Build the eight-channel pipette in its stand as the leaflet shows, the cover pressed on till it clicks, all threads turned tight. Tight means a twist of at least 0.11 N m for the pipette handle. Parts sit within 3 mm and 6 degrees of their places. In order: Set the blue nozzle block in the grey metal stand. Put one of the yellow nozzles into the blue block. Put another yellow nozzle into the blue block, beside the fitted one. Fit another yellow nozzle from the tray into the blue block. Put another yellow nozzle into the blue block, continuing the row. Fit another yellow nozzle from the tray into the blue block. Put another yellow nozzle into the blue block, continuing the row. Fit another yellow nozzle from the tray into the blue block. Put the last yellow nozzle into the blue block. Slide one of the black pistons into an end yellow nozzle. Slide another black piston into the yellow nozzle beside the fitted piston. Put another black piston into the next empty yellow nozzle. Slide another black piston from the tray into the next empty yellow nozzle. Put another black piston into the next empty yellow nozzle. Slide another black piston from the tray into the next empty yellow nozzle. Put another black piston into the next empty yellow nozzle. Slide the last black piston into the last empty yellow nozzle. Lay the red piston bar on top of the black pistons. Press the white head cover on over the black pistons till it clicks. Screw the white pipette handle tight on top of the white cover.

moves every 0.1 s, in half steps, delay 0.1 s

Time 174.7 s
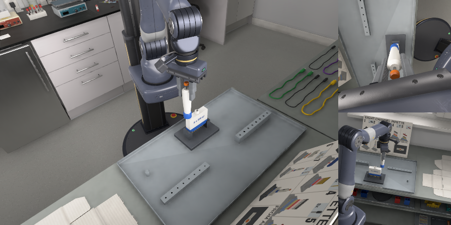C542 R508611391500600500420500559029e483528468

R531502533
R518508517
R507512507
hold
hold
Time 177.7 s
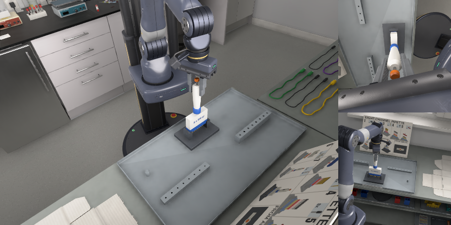C542 R515615398500600500420500559029e484527471

R500502500
R500504500498508499500
R500504500498544499500
R500504500500580500500
R500504500500600500500
R500504500500602500500
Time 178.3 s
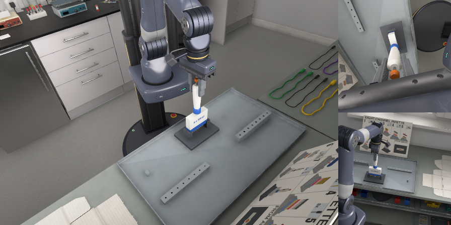C542 R516615398500600500442500581029e484527471

R499504502500604500500
R499504502500604500500
R499504502500604500500
R499504502500602500500
R499504502500602500500
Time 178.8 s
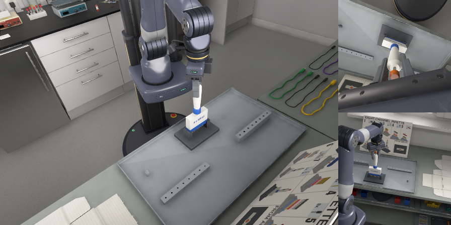C542 R516615398500600500534500594029e484527471

R500504500500602500500
R500504500500604500500
R499504502500602500500
R499504502500602500500
R499504502500604500500
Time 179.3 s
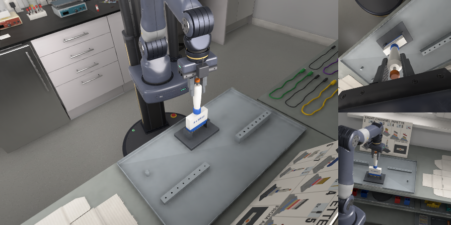C542 R516615398500600500597500526029e484527471

R499504502500602500500
R499504502500604500500
R499504502500604500500
R499504502500604500500
R499504502500604500500
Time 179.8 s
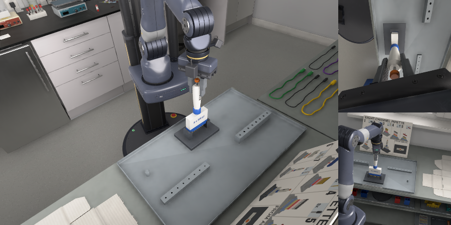C542 R516615398500600499576500436029e484527471

R499504502500602500500
R500504500500602500500
R500504500501602498500
R499504502500602500500
R499504502500602500500
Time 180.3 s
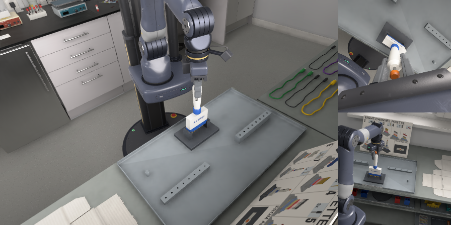C542 R516615398500600500490500401029e484527471

R499504502500604500500
R499504502500596500506
R499504502500560500500
R500504500500522500500
R498500499
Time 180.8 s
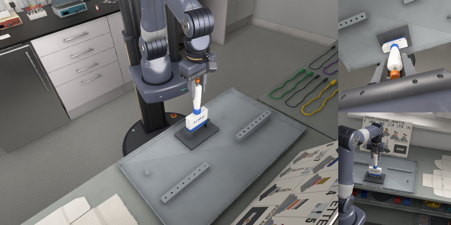C542 R516616398500600500420500440035e484527471

hold
hold
hold
R499500502500456500500
R499500502500414500500
R499498502500398500500
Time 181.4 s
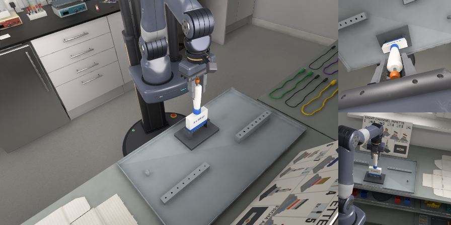C542 R516616398500600500427500432035e484527471

R499498502500398500500
R499500502500398500500
R498500499500398500500
R498500499500396500500
R499500502500396500500
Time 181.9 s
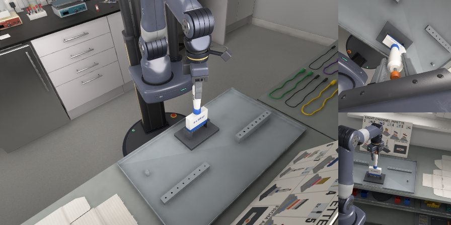C542 R516616398500600499515499401035e484527471

R499498502502398501500
R499498502502396501500
R498500499501396498500
R498500499501396498500
R499500502500398500500
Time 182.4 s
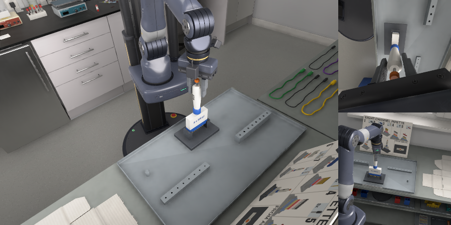C542 R516616398500600500590500457035e484527471

R499498502500398500500
R499498502500396500500
R500500500500398500500
R500500500500398500500
R497500501500396500500
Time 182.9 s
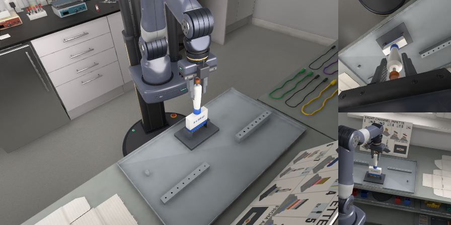C542 R516616398500600500581500559035e484527471

R497498501500396500500
R499498502500396500500
R500500500500398500500
R500500500500398500500
R498500499500396500500
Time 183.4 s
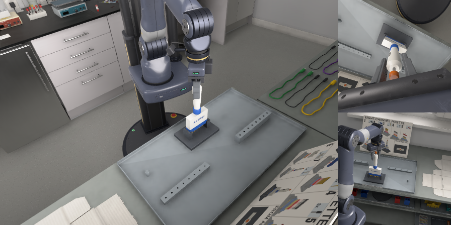C542 R516616398500600500506500600035e484527471

R497498501500398500500
R499498502500398500500
R499498502500398500500
R499500502500396500500
R500500500500396500500
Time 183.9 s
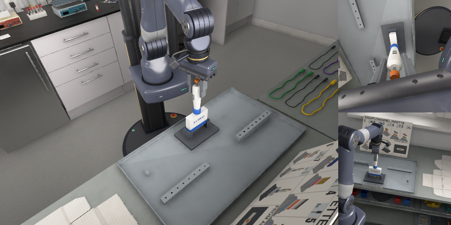C542 R516616398500600500421500561035e484527471

R500500500500398500500
R497500501500404500500
R497498501500440500500
hold
hold
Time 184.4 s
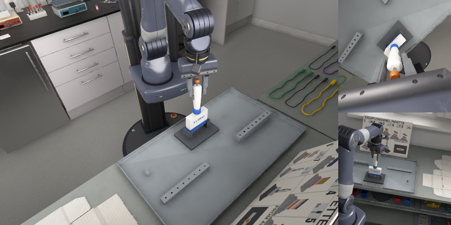C542 R516616398500600500402500481035e484527471

R499500502500500500491
hold
hold
hold
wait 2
R500500500500544500500
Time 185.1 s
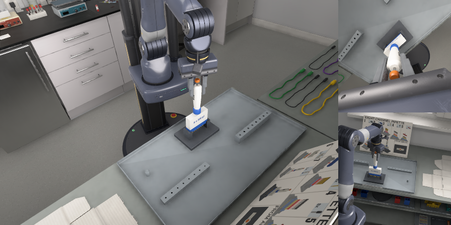C542 R516616398500600500402500480029e484527471

R500500500500586500500
R500500500498600499500
R497500501498604499500
R497500501498602499500
R500500500500602500500
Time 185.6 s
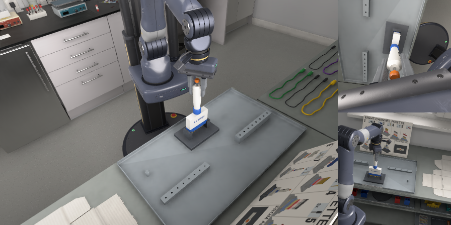C542 R516616398500600500413500549029e484527471

R500500500500602500500
R500500500500602500500
R499500502500602500500
R499500502500604500500
R497500501500604500500
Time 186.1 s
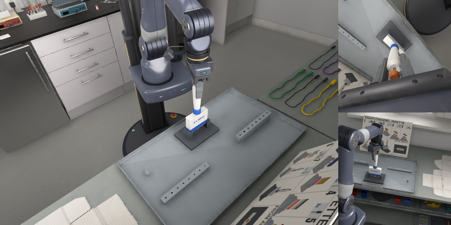C542 R516616398500600500491500600029e484527471

R497500501500602500500
R499500502500602500500
R500500500500604500500
R500500500500604500500
R499500502500602500500
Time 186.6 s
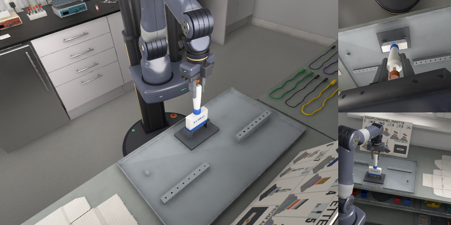C542 R516616398500600500578500563029e484527471

R499500502500602500500
R499500502500604500500
R497500501500604500500
R497500501500602500500
R499500502500602500500
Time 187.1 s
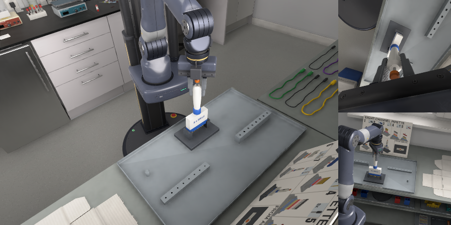C542 R516616398501600500596499471029e484527471

R499500502500604500500
R499500502500604500500
R499500502502604501500
R499500502502602501500
R499500502500604500500
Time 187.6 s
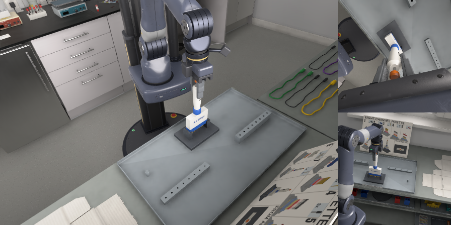C542 R516616398500600499530499404029e484527471

R499500502500602500500
R500500500500602500500
R500500500500602500500
R499500502500596500506
R499500502500558500500
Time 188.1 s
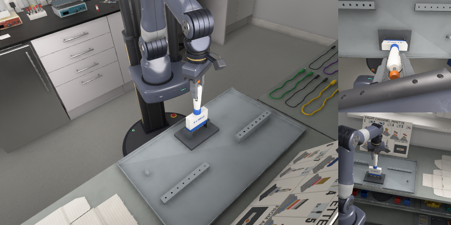C542 R516617398500600500437500422029e484527471

R498498499500522500500
R498498499
hold
R499500502
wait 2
R500498500500456500500
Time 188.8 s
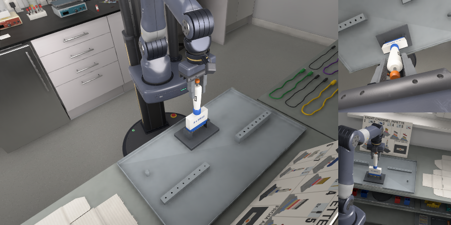C542 R516617398500600500419500441035e484527471

R500500500500414500500
R497500501500400500500
R497500501500396500500
R499498502500398500500
R499498502500398500500
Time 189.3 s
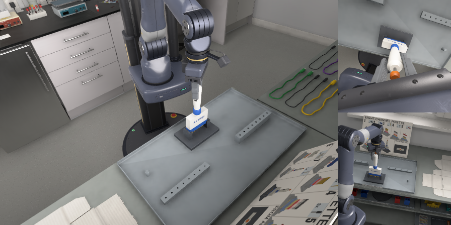C542 R516617398500600499477499403035e484527471

R499500502500398500500
R498500499500398500500
R498498499502396501500
R499498502502396501500
R499500502501396498500
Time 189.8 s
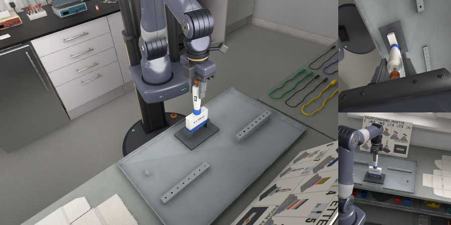C542 R516616398500600499568500426035e484527471

R500500500501398498500
R498500499500398500500
R499500502500396500500
R499498502500398500500
R499498502500396500500
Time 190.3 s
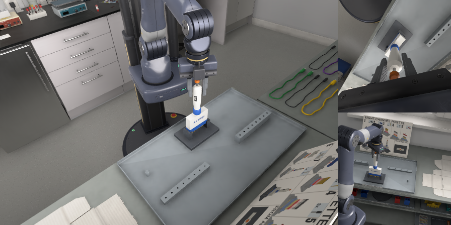C542 R516617398500600500599500515035e484527471

R500500500500396500500
R498500499500396500500
R497498501500396500500
R499498502500396500500
R499500502500396500500
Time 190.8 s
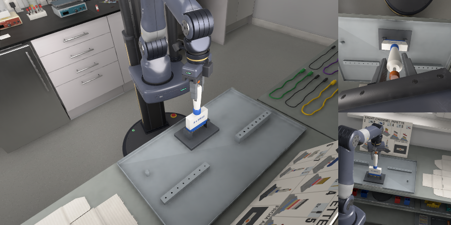C542 R516617398500600500543500590035e484527471

R500500500500396500500
R498500499500396500500
R499498502500398500500
R499498502500396500500
R499500502500396500500
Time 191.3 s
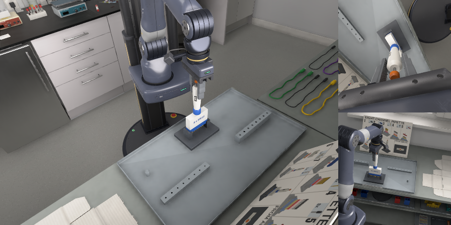C542 R516617398500600500450500586035e484527471

R498500499500398500500
R498500499500398500500
R499498502500398500500
R499498502500404500500
R499500502500440500500
